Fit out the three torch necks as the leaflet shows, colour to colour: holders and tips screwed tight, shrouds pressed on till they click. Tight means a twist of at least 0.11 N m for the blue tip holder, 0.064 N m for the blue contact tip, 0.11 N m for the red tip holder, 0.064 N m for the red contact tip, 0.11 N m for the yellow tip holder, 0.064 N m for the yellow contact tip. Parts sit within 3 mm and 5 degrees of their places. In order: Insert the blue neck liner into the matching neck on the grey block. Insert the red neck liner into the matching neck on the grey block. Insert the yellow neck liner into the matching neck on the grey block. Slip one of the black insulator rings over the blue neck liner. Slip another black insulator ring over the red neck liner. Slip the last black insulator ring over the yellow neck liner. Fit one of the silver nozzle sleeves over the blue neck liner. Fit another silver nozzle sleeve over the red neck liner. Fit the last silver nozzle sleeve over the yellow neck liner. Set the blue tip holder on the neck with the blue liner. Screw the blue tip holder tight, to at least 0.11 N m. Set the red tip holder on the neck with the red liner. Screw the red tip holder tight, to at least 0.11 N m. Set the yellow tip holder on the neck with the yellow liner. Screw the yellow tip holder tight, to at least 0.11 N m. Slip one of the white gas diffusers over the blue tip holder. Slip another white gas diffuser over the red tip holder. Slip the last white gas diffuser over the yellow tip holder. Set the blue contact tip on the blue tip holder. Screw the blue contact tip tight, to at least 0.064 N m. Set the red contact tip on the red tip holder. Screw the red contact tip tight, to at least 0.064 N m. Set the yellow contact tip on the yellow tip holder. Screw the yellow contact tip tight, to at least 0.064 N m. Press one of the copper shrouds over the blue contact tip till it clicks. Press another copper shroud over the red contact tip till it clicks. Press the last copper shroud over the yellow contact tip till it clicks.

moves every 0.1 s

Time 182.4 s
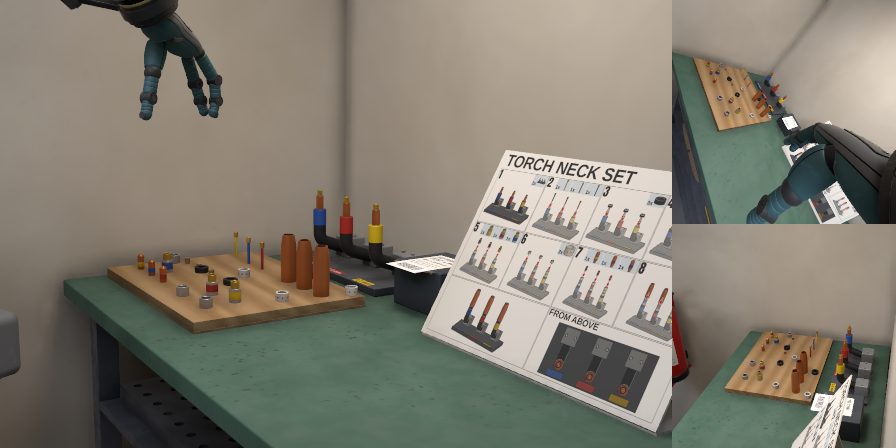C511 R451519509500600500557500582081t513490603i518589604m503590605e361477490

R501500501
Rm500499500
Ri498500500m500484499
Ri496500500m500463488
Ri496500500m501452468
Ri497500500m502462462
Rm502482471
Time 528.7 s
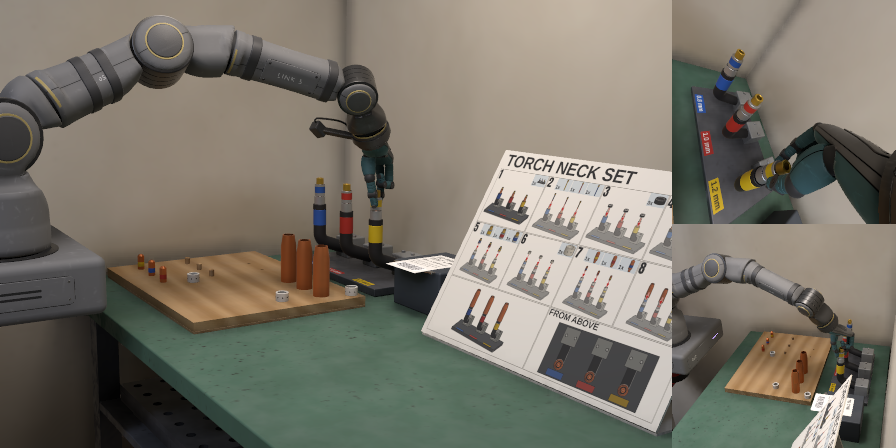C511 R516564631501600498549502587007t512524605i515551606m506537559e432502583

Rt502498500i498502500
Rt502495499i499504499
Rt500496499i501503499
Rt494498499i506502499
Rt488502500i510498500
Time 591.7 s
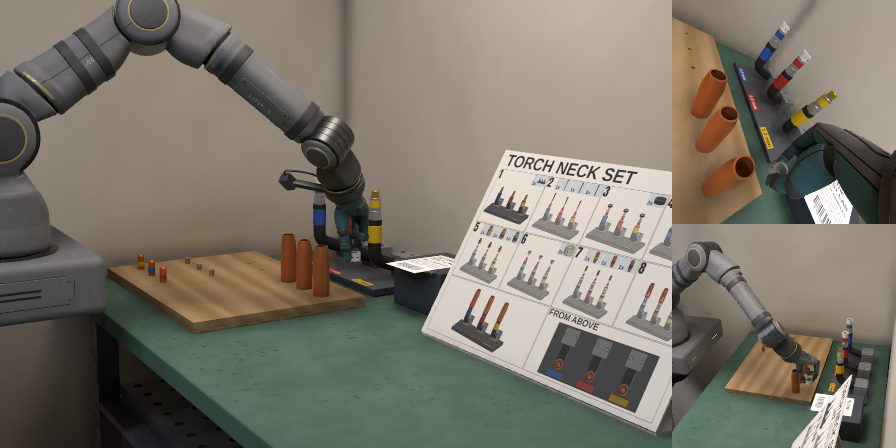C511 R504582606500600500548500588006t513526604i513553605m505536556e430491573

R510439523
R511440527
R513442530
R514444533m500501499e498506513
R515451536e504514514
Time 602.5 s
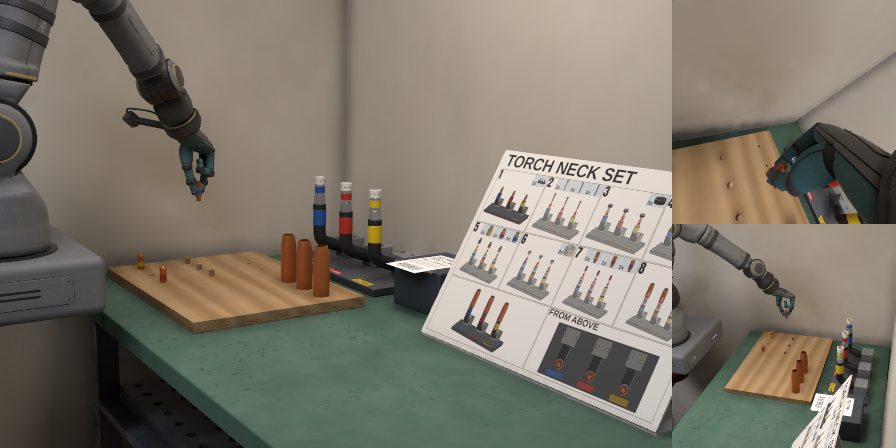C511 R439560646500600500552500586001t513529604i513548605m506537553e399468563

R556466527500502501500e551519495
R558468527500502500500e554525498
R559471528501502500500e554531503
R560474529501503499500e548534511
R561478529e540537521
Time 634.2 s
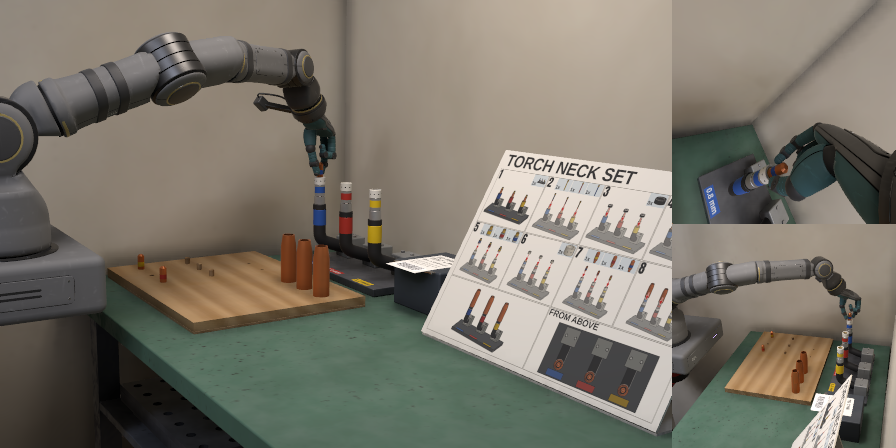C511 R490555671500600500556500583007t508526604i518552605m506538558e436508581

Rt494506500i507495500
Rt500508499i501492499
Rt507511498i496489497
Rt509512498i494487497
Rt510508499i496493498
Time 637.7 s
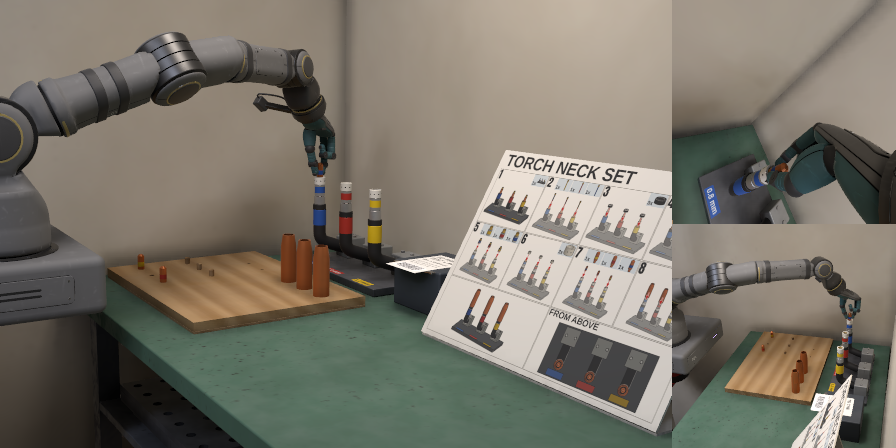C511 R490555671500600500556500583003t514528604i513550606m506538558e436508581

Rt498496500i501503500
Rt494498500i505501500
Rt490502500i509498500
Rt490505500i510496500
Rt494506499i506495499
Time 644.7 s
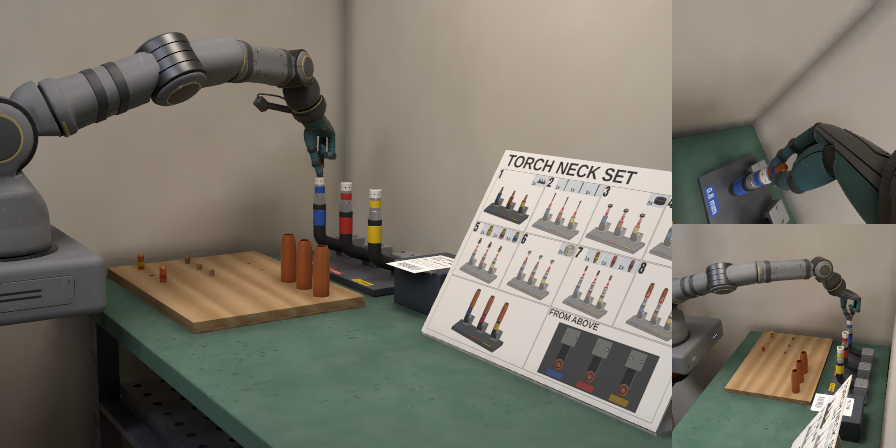C511 R490555671500600500556500583000t507531605i519546606m506538558e437508581

Rt509510496
Rt509511496
Ri498490496
Rt508513496
hold
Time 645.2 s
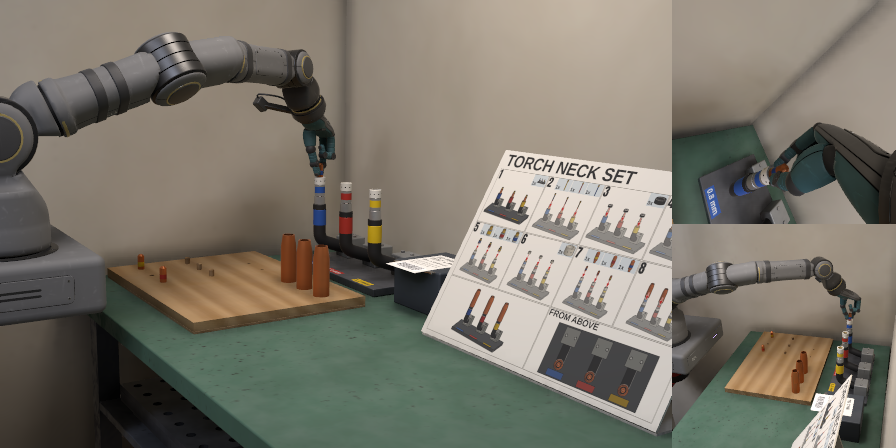C511 R490556672500600500556500583001t510529604i514547606m506538558e436508581

Rt504499499i499502500
Rt504496499i499505500
Rt503496500i499506500
Rt498497500i503504500
R500500499t493500500i507501500
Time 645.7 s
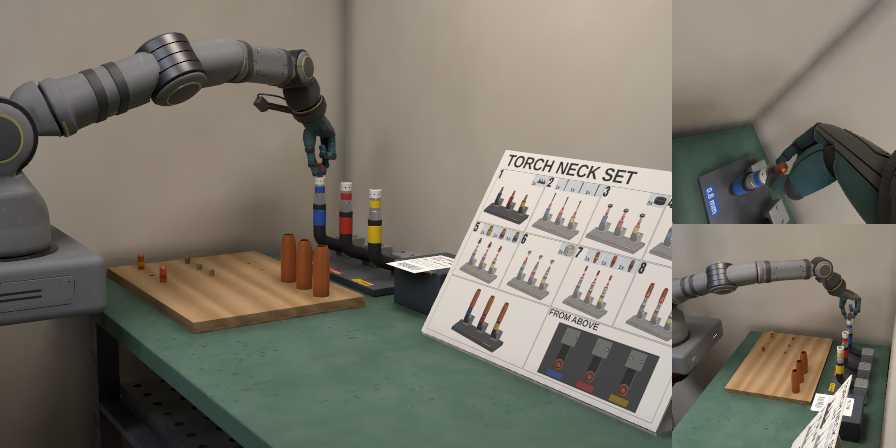C511 R490556671500600500556500583007t512525604i514553606m506538558e437508581

Rt490503500i510497500
Rt490505500i508495500
Rt497507499i503493499
Rt504510499i497490498
Rt509512498i494488496
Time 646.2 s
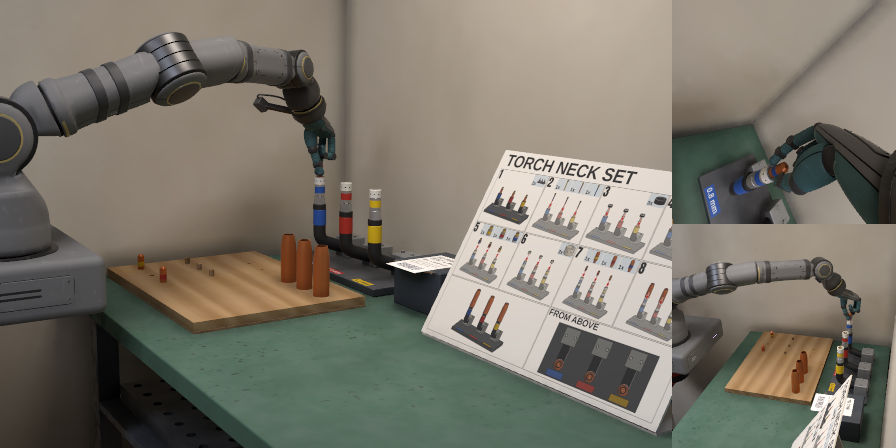C511 R490556671500600500556500583000t505532604i521545605m506538558e437508581

Rt511508499i496491498
Ri497493498
hold
Rt510508497i497493496
Rt509510496i497492496
Rt509510496
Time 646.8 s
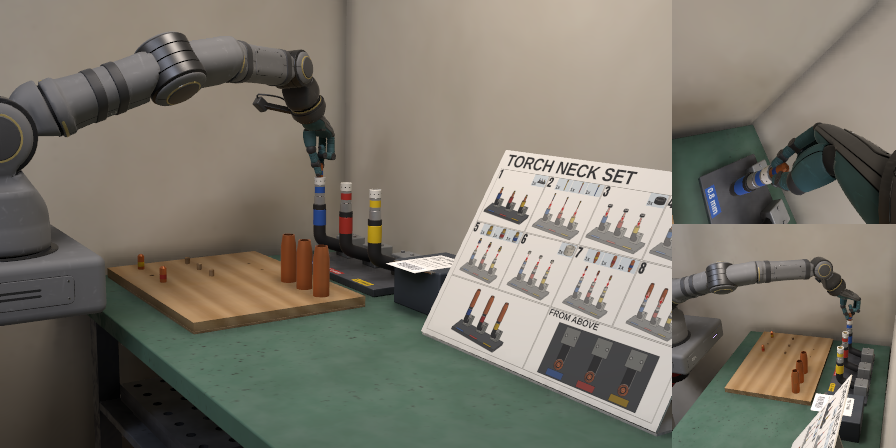C511 R490556671500600500556500583000t507531604i517546605m506538558e437508581

Rt510511496i498491496
hold
Rt510512496
R503499498t502511496
Rt498502499i499498499
Rt497492501i498506501
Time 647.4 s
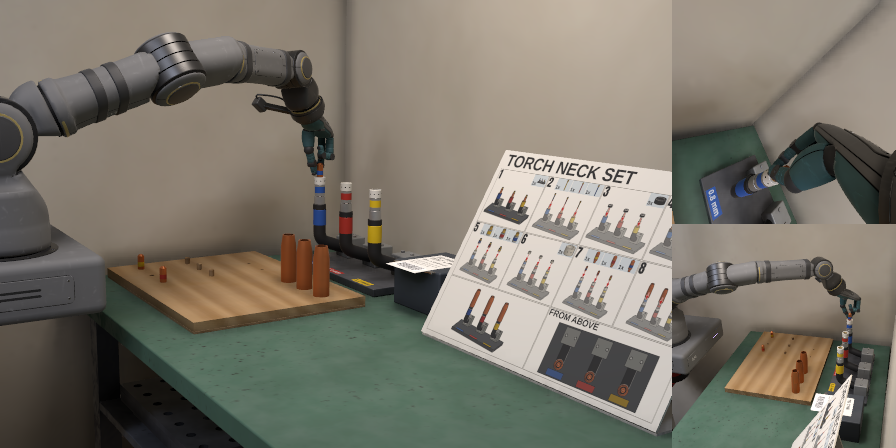C511 R489556672500600500556500583000t517535603i515545605m506538558e436509581

Rt498490501i498509501
Rt497491501
hold
Rt498498500
hold
Rt500501500
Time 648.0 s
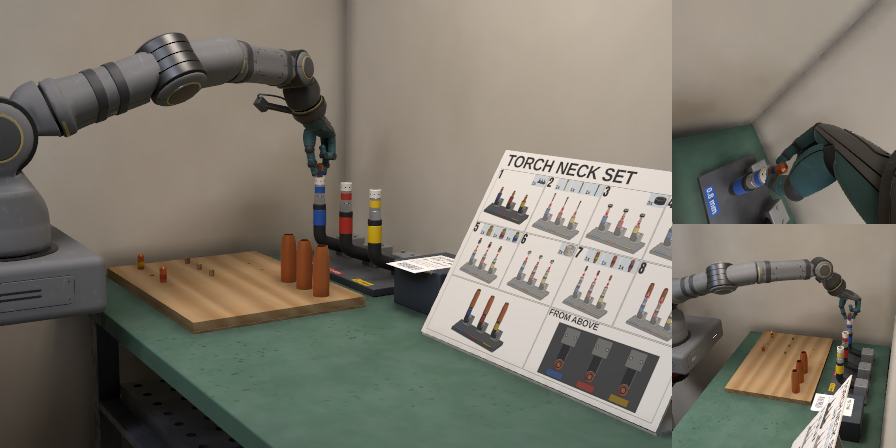C511 R490556671500600500556500583008t513525604i513553606m506538558e437509581

Rt500500501m500499503
Rt499500501
Rm499499503
Rm499499502
R501498499
Rm500500501
R501498499
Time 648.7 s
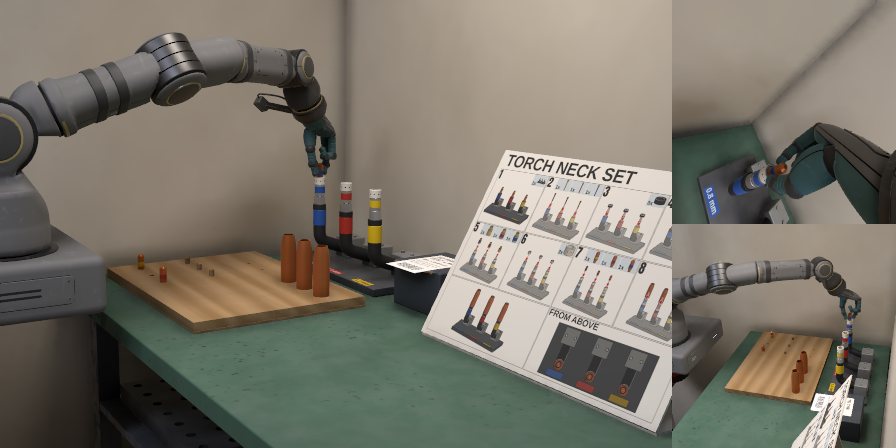C511 R491555671500600500556500583008t513525605i513554606m505536562e437509581

hold
hold
Rt500506500i500495500
Ri500494500
Rt500506500i500494500
Rt500501500i501493500
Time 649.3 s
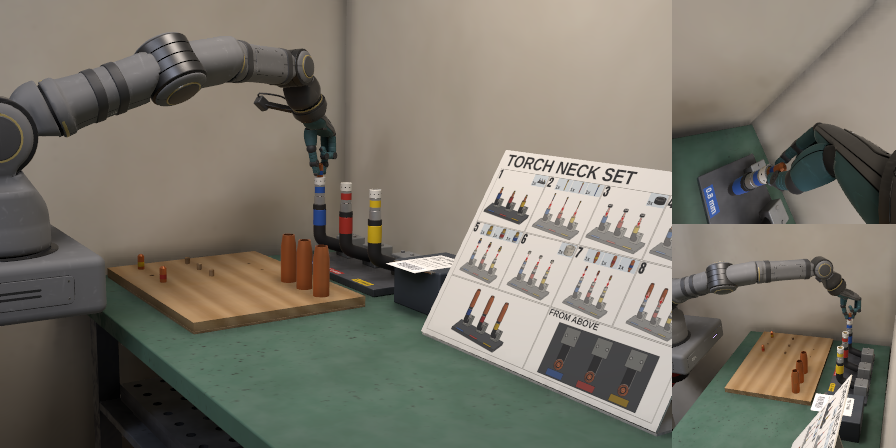C511 R491555671500600500556500583002t513528605i513550606m505537562e436509581

Rt501510497i502491497m500500499
R501499499t502520492i504481491m500500497
Rt503529486i505474485
Rm500500497
Rt503528487m500500497
Ri505474486
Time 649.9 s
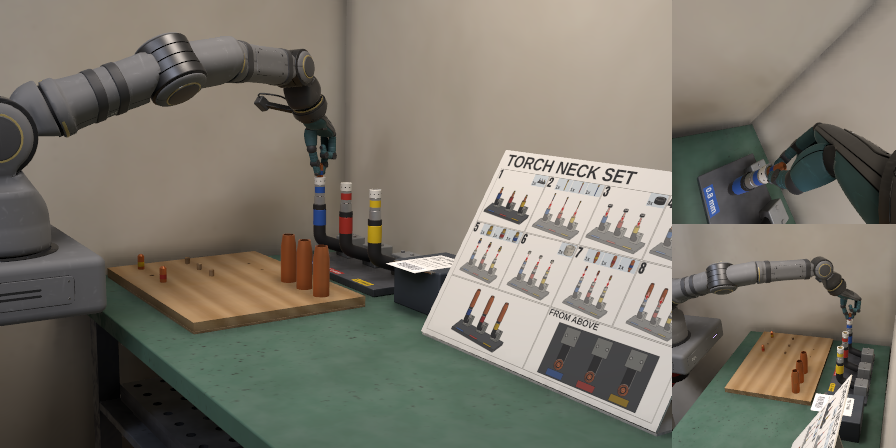C511 R491555671500600500556500583000t513530605i514548605m505537559e437509581

Rm500500497
hold
hold
Rm500500498
hold
R500498499
Rm500500498
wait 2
R500498499500501500500
R501498499500502500500
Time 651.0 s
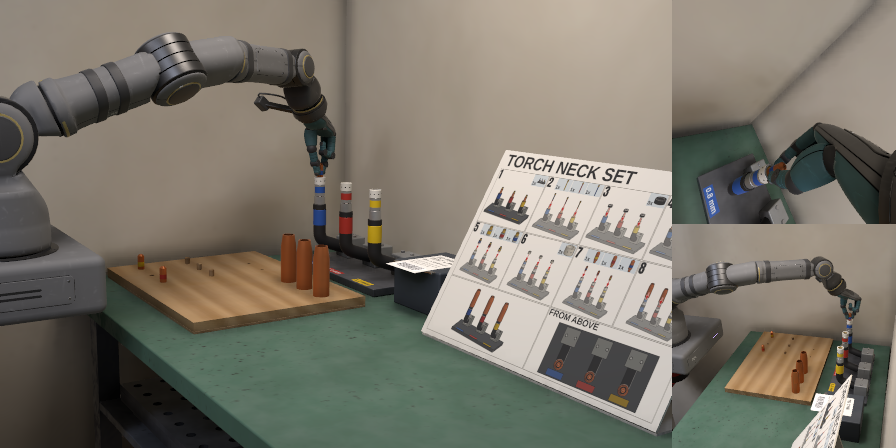C511 R491555671500600500557500582000t513530605i514548605m505537553e437508581

R501497499500504500500
R501497499500506500500
R501498499500508500500
R500498499500510500500
R500498499500512500500
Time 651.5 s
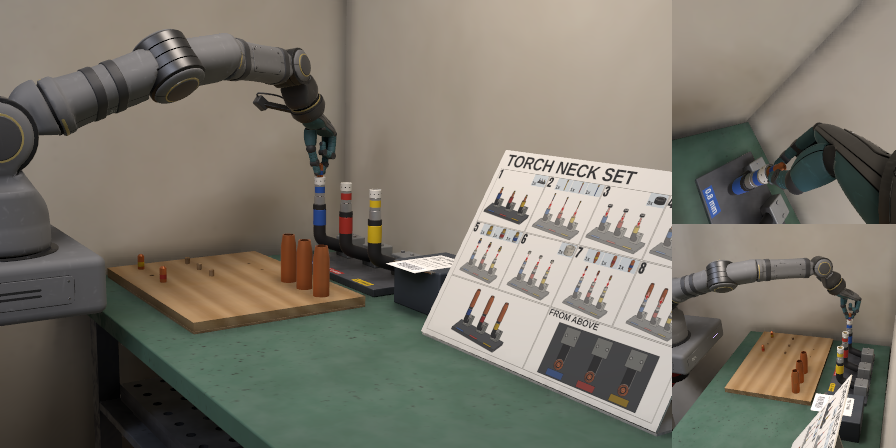C511 R491555671500600500564500577000t512530605i514548605m505537553e436507582

R501498499500513500500
R501497499500513500500t506528487m500501499
R501498499500513500500
R501498499500513500500
R501498499500514499500
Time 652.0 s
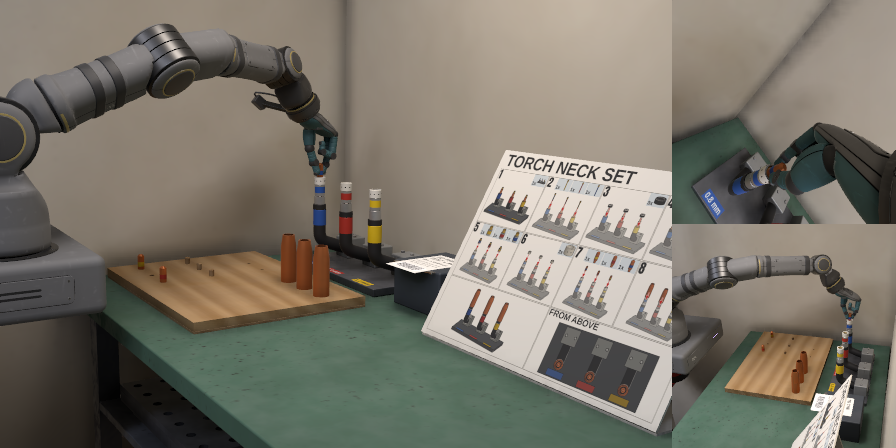C511 R491555671500600500577501564000t511530605i514547605m505538552e433506584

R501497498500514499500
R501497498500514500500
R501497498500512500500
R501497498501511500500t509528487i504475487
hold
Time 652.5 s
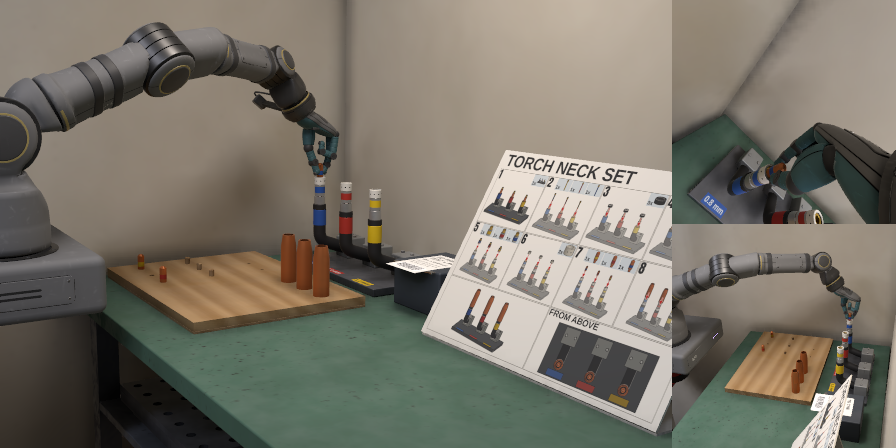C511 R491555671500600500588500548000t510530605i514547605m505538552e431505587

R500497499500504500500
hold
Rt510528486
hold
hold
R500498498500503500500
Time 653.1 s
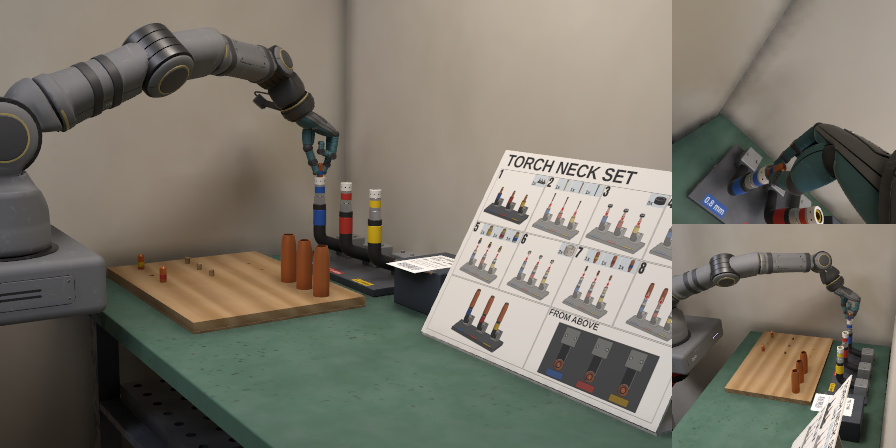C511 R491555671500600500589500545000t510530605i514547605m505538552e430505588

R500498498500506500500
R500498498500509500500t510528486
R500497499500510500500
R500497499500510500500
R500497499500510500500
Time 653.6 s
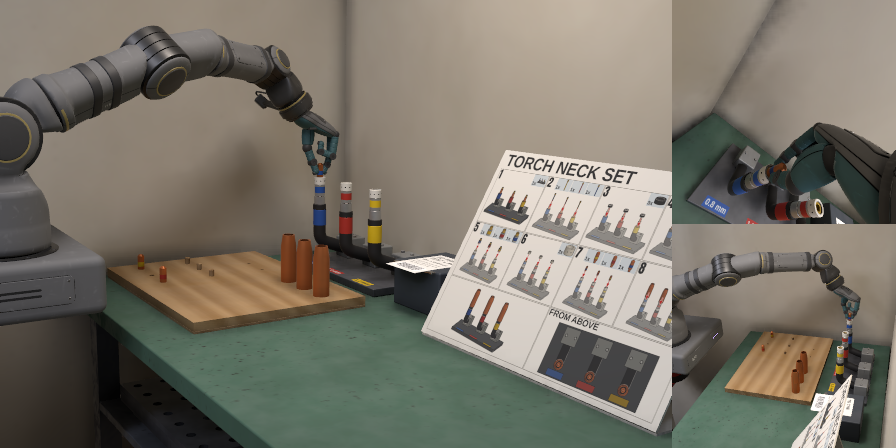C511 R491555671500600500593500536000t510530604i514547605m505538552e429506591

R500498498500510499500t511528486
R500498498500509499500
R500498498500506500500
hold
Rt512529486
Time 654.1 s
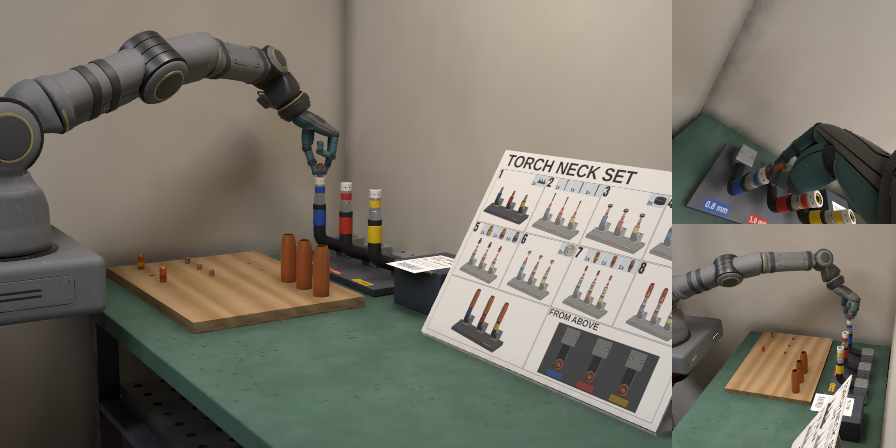C511 R491555671500600500597500524000t510530604i514547605m505538552e427508593

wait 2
Rt507515495i501487495
Rt499500500i500499500
Rt500499500i500501500
Rt501499500i501501500
R500498499t501498499i500502499
Rt501498499i500502499
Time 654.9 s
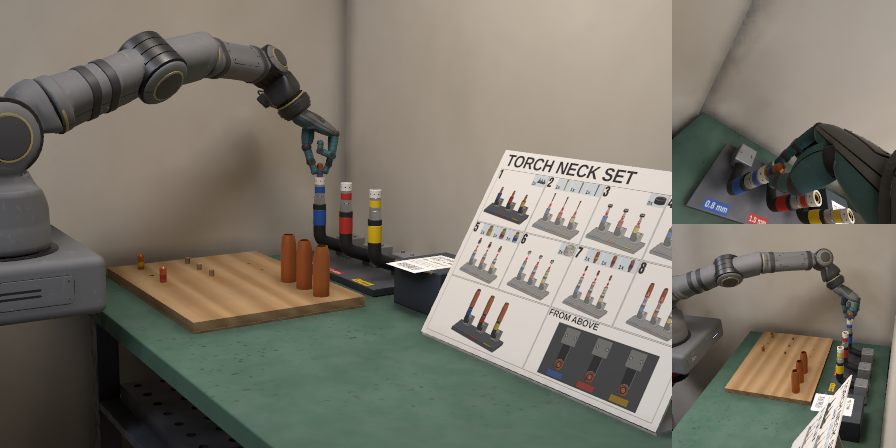C511 R491555671500600500597500524004t510528605i514550606m505538552e427508593

Rt501492499i499508499m500499504
Rt502494500m500499503
Ri499505500m500498506
Rm500499506
Rm500500506
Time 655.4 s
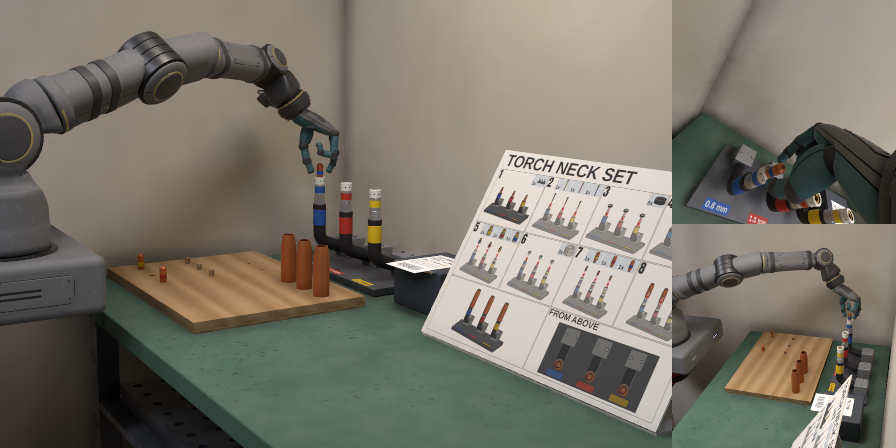C511 R491555671500600500597500524013t512521604i513557605m505536558e427508594

hold
Rt501500500m500500502
Rm500500501
Rm500500501
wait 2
R501489499t500498500i499502500
R500478498
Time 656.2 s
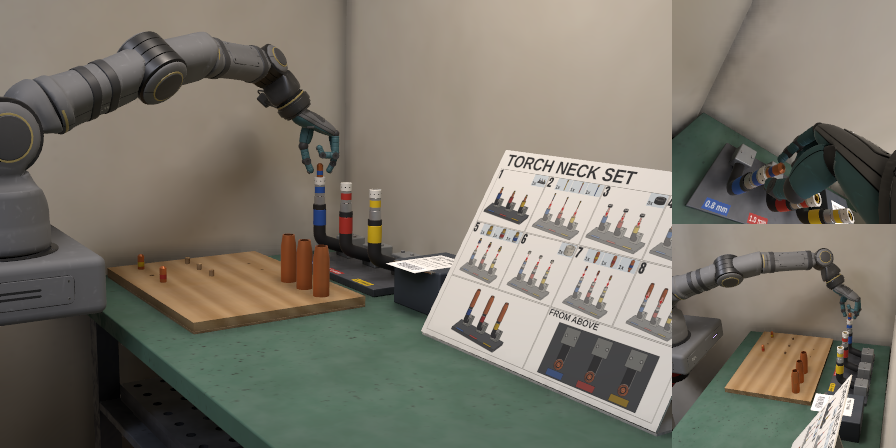C511 R491554671500600500597500524013t513521604i513558605m505536562e427508594

R495468495500501500500
R487465490500502500500i500501500
R474472481500503500500
R462483472500504500500
R452497464500504500500
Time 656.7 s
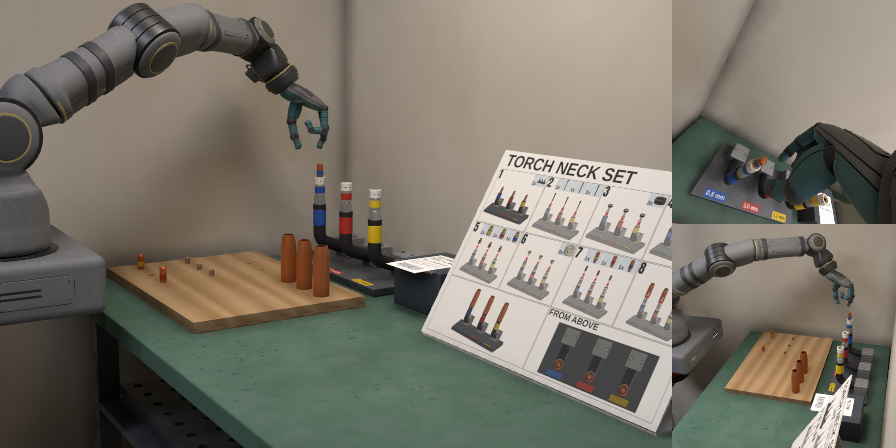C511 R484542666500600500598500521016t513519604i513560605m505536562e425496586

R447507459500505500500
R446515458500505501500e472455465
R446521458500506501500
R447525459499506501500
R447528460499507501500
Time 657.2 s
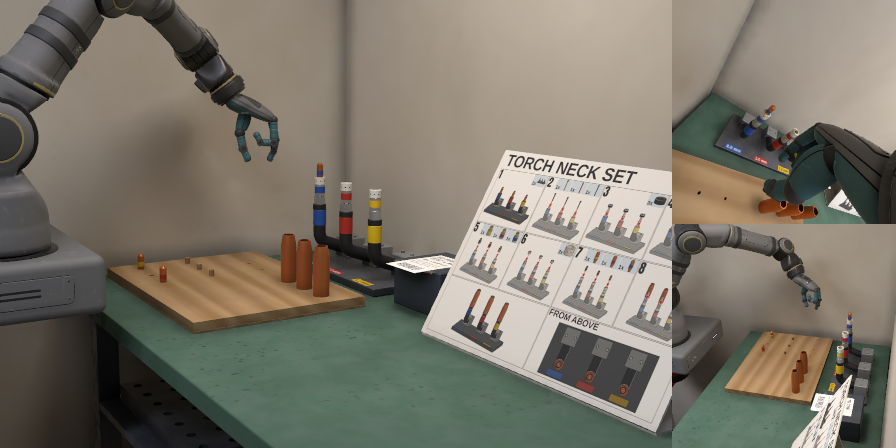C511 R461548650501600501599499514016t513519604i513560605m505536562e414476571

R449531461499506501500
R450534462500506501500
R452537464499506501500
R453540465499506501500
R456544468499505501500
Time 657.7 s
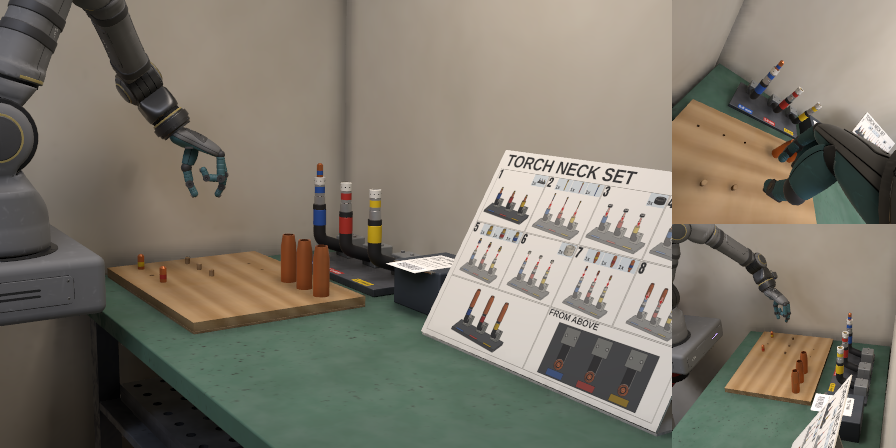C511 R442561635501600500600499506016t513519604i513560605m505536562e403470567

R459547470500505501500
R465552474
R472555478
R482550486
R490539492
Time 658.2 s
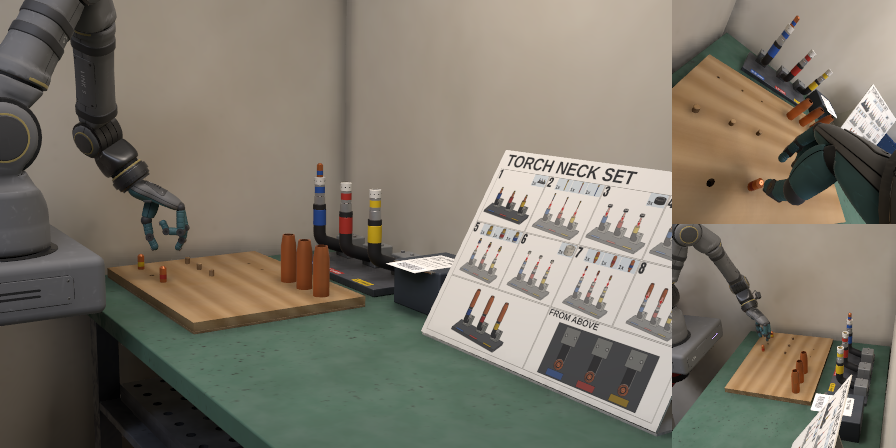C511 R426583624500600500600500501016t513519604i513560605m505536562e407474575

R497524497
hold
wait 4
R501500500
hold
hold
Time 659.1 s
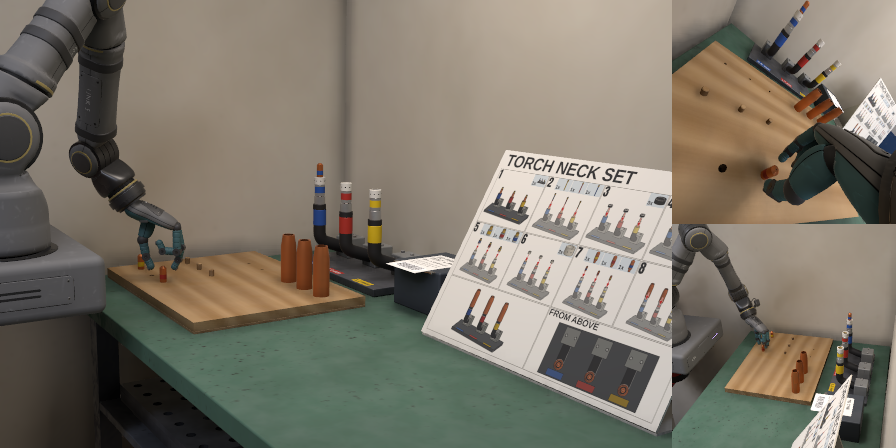C511 R424591623500600500600500501016t513519604i513560605m505536562e410478579

R501504500t500504500i500496500
R501508500
R501510500t500504500i500496500
R501508500t500503500i500495500
Rt500503500
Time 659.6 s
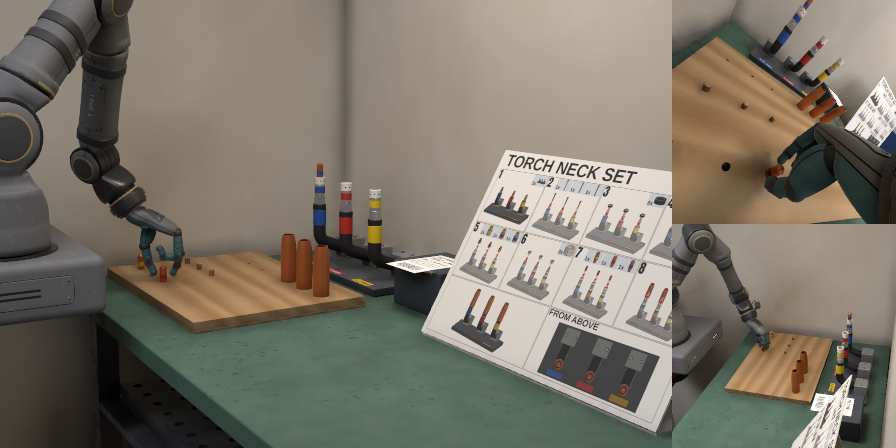C511 R424594623500600500600500501010t513523604i513555605m505536562e412480581

Rt500503500i500495500
Rt500503500i500495500
Rt500503500i501495500
Rt500503500i501495500
Rt500504500i501495500
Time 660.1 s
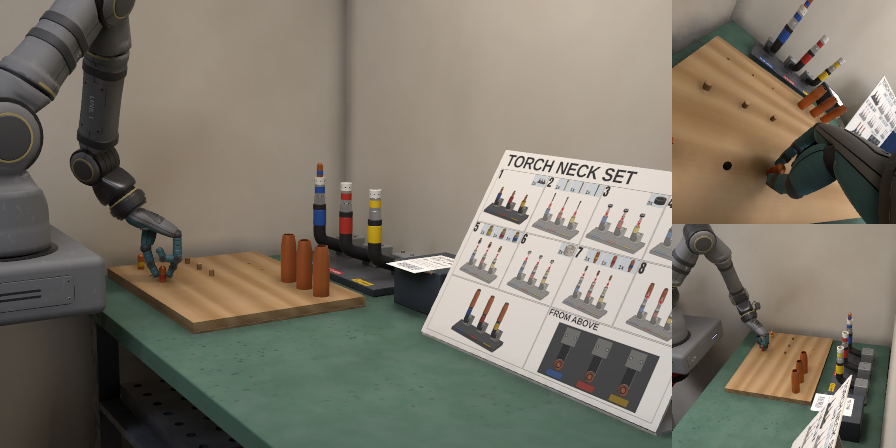C511 R424594623500600500600500501003t513527604i513549606m505536562e412480581

Rt500502500i500497499
Rt501506498i501493497m500500498
Rt501510497i502490496m500500497
R501499500i502490496
R501492500t501511496i502490496m500500497
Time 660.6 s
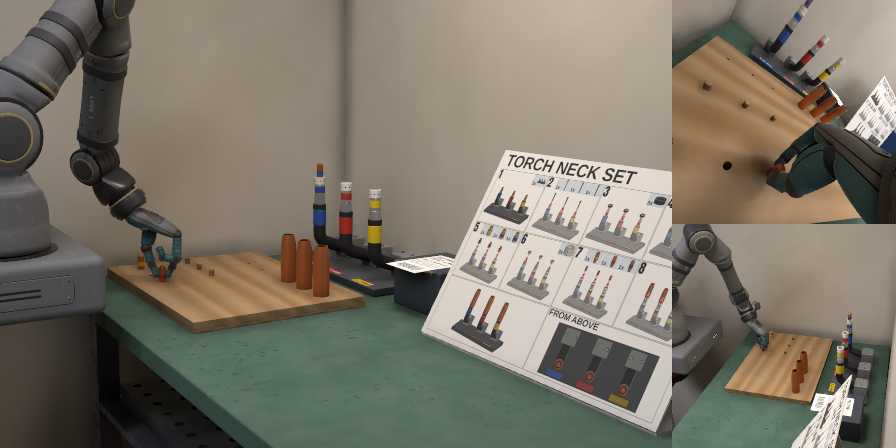C511 R424594623500600500600500501002t513528604i514548605m505537560e412480581

R501483500m500500497
R503471500500499500500
R507460501500497500500t501510497m500500497
R516451505500494500500
R527446508500491500500
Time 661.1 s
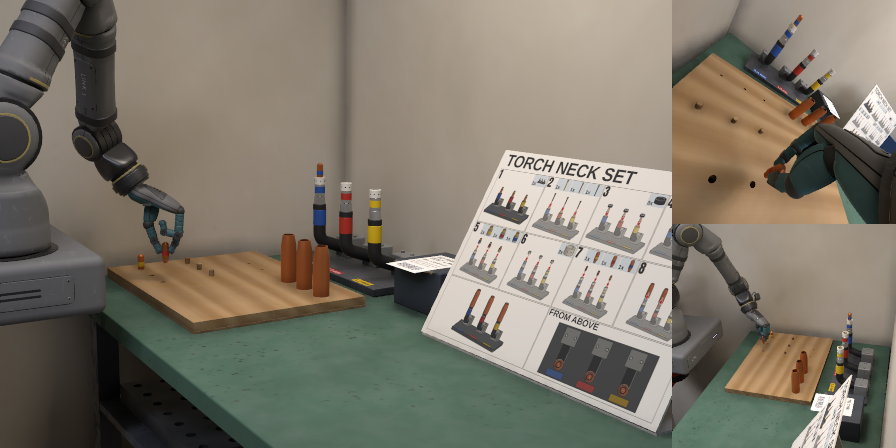C511 R426584624500600500600500503001t513528604i515548605m505537556e405473572

R538446512500489500500t502510497m500500498
R546449515500488500500
R551454518500487500500
R554458519500486500500m500501498
R557462520500486500500
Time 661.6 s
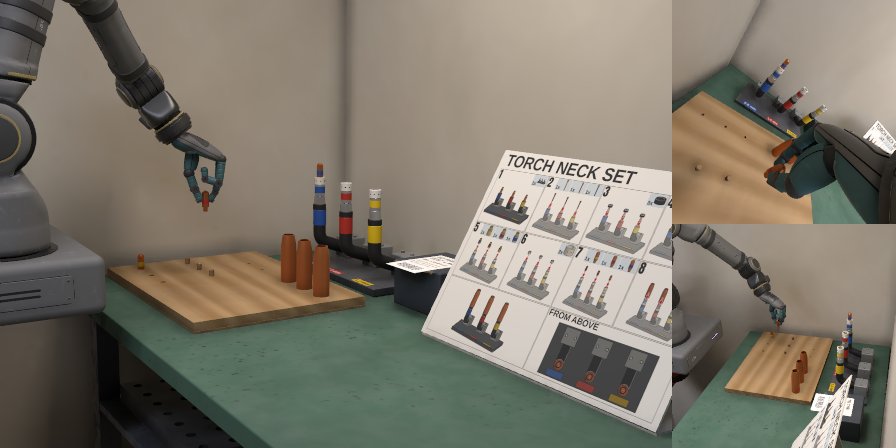C511 R442563630500600500598500519001t513528604i515547605m505537554e398468562

R559465520500486499500
R561469520500486499500
R562472521500486499500
R563475521500486500500
R564478522500487500500
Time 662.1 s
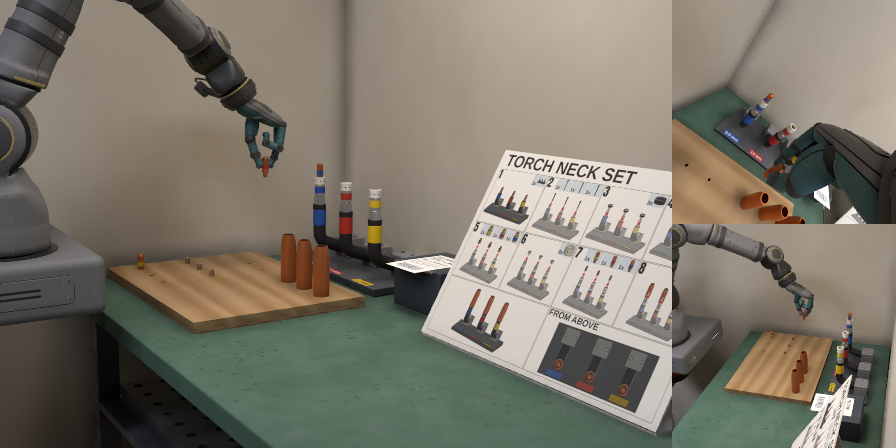C511 R470547639500600500591500540002t513528604i515547605m505538553e412473562

R565482522501488500500
R565488523501489499500
R562498522501492499500
R556509520500495499500
R540519514
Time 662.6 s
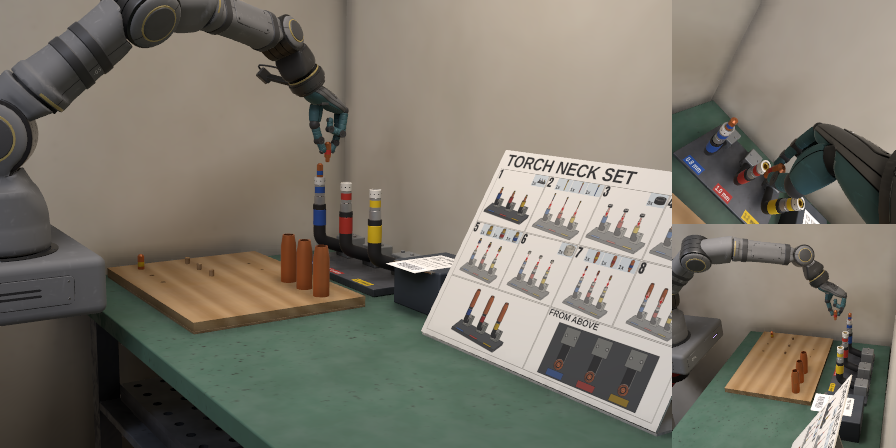C511 R495543648499600500585500553002t513528604i515547605m505538553e431490569

R524525508
R509522503
R503515501t503511497i500490497
hold
hold
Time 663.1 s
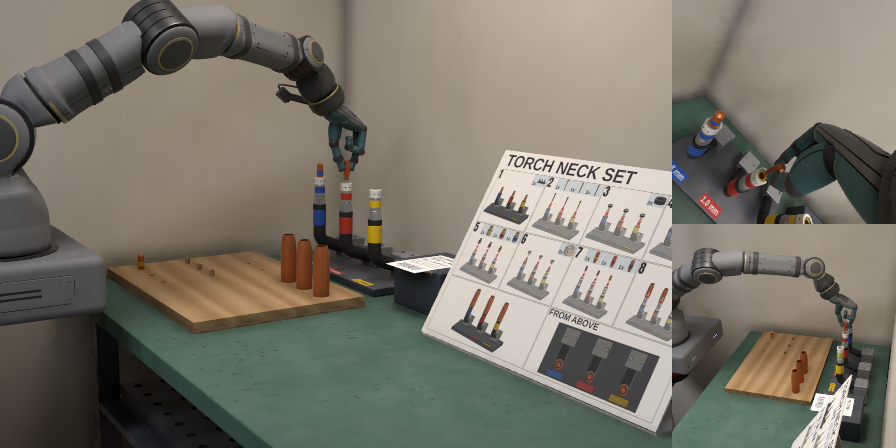C511 R503551651500600500585500553002t514529604i513548606m505538553e435497572

R499500500
hold
hold
Rt500509497i502489496
hold
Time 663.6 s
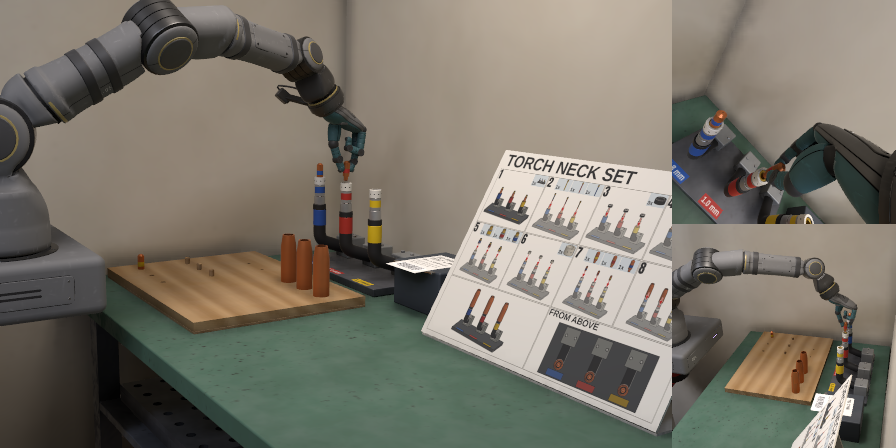C511 R503551651500600500584500554001t515529604i513548606m505538552e435497572

hold
R500500499
hold
hold
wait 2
R500499499502500497500
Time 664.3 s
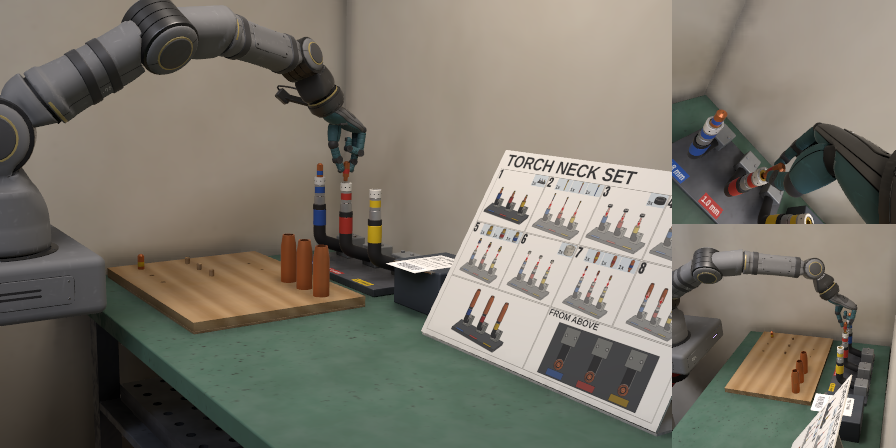C511 R503552651500600500584500554002t515529604i513548606m505538552e435497572

R500500499503500495500
R500501499
R500502499t499509497i502489496
R500503499t498506498i501492497
R500503499t498503499i500495498m500500501
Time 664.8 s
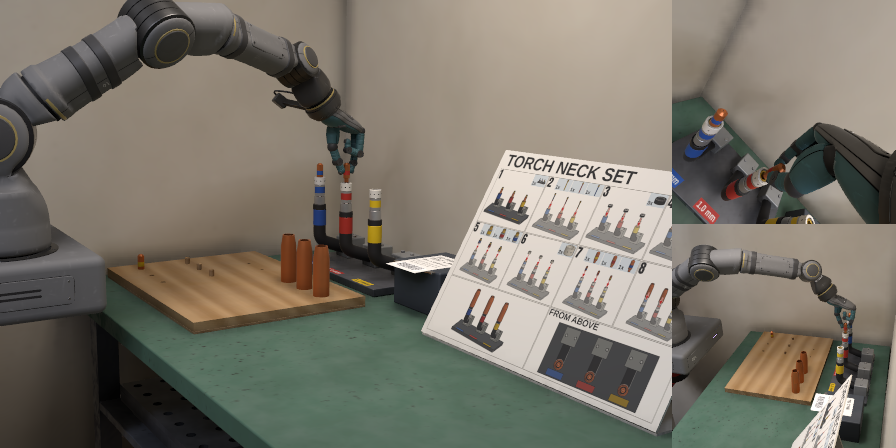C511 R503552651505600503584495553002t513528604i513548606m505538552e434495571

R500503499m500500502
R500503500t500504499m500499503
R500503500t501505499
R500503500
R501503499t501506498i501494498
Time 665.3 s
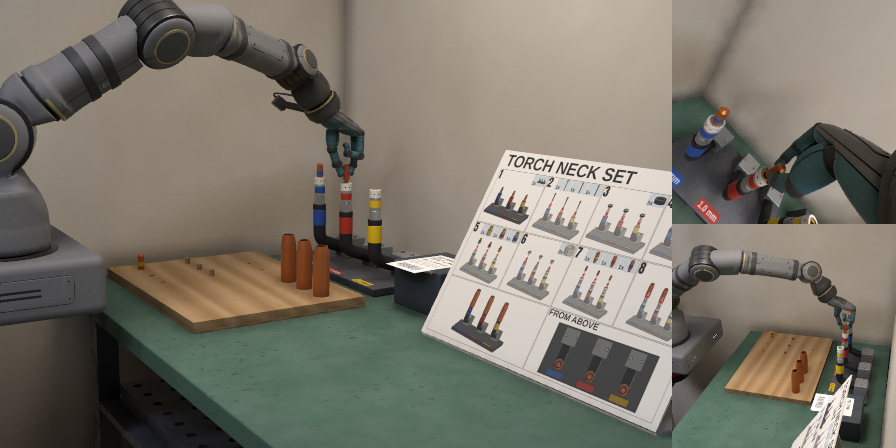C511 R503553651505600503584495553002t513528604i513548605m506537555e434495571

R501499499t501507498i501493498
Rm500501499
R500499499
Ri501492497m500501498
hold
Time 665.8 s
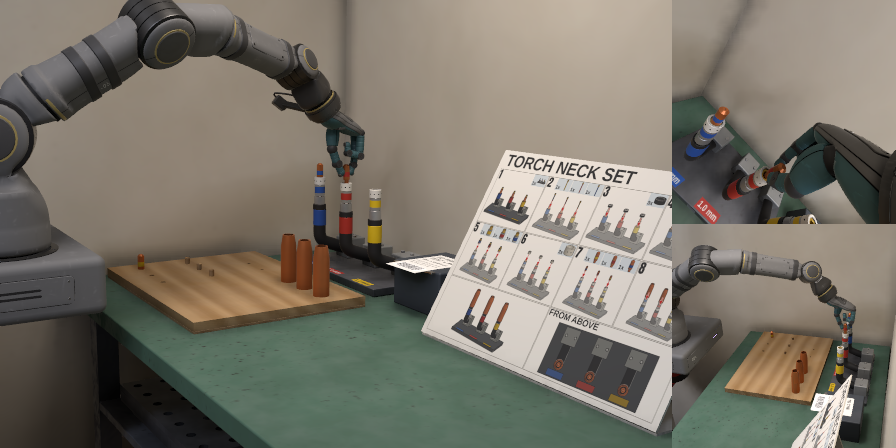C511 R503553651505600503584495553002t513528604i513548605m506538554e434495571

hold
Rt501508498
R501499499502500501500
R501499499504500503500
Rm500500499
R500500500
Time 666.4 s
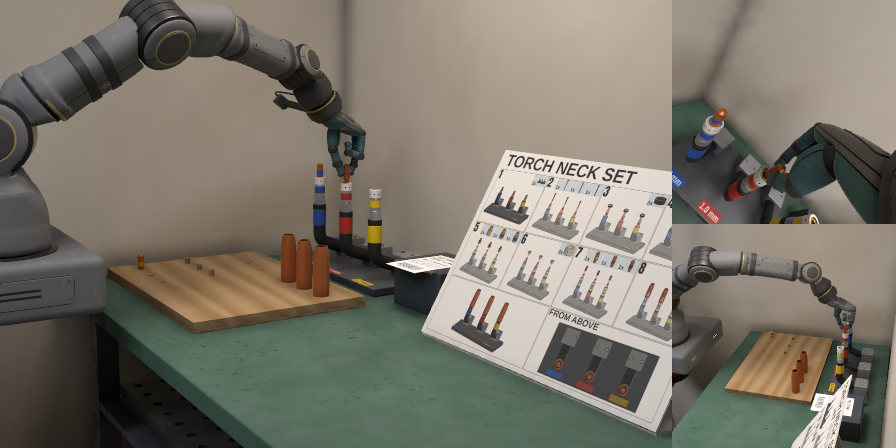C511 R503553651502600505584495553002t513528604i513547605m506538553e435495570

R500500501t501509497i501492497
hold
R500500500
R499500499i502491497
hold
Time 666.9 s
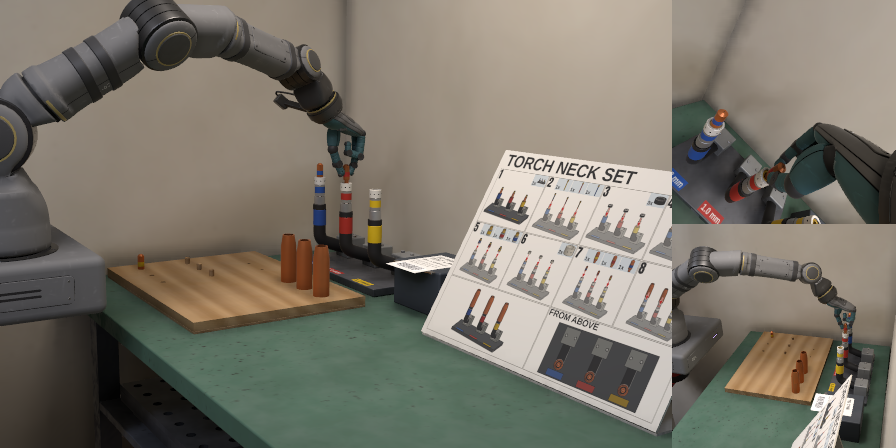C511 R503553651502600506584495553002t513528604i513548605m506538553e435495570

R500500498t501509498
R501500498t501510497
R502500499
Ri501489496
hold
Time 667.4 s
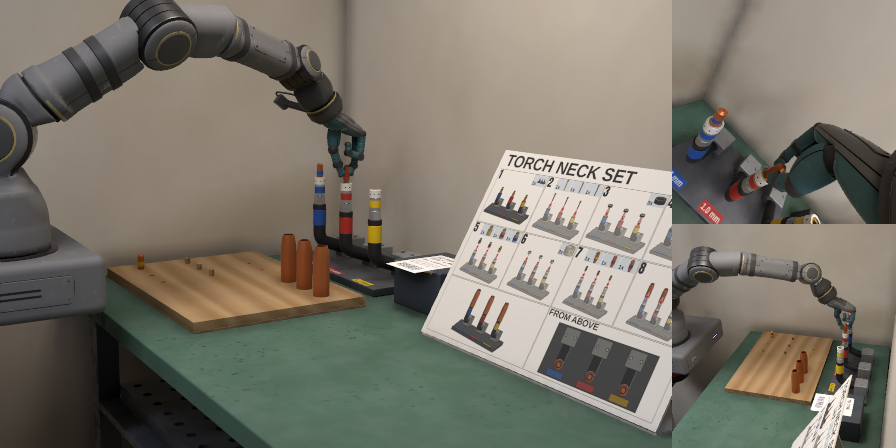C511 R503553651502600506584495553002t513528604i514548605m506538553e435495569

R501500501
R500500501
hold
R499500500
R499500499
